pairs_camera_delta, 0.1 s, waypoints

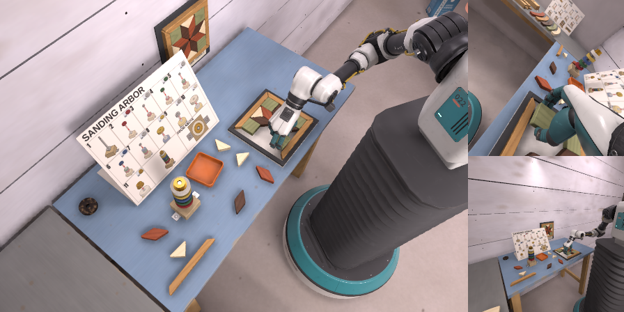R 164 -57 1169, -3 48 88, -61 69 -39, 46, tips 15 16 124, 24 77 125, 6 77 125, -10 42 59, -21 41 53. Base. Camera 1051, 3 -48 -88

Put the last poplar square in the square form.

position x=-1 y=+2 z=+0 rotation rx=+0.2 ry=-0.4 rz=-0.5 grip=-15 thumb thumb_x=+0 thumb_y=+4 thumb_z=+0 index index_x=+0 index_y=-1 index_z=+0 middle middle_x=+0 middle_y=-2 middle_z=-1 ring ring_x=+0 ring_y=-1 ring_z=+1 little little_x=+1 little_y=-1 little_z=+1 | base forward=+1 left=+0 turn_left=+0.0
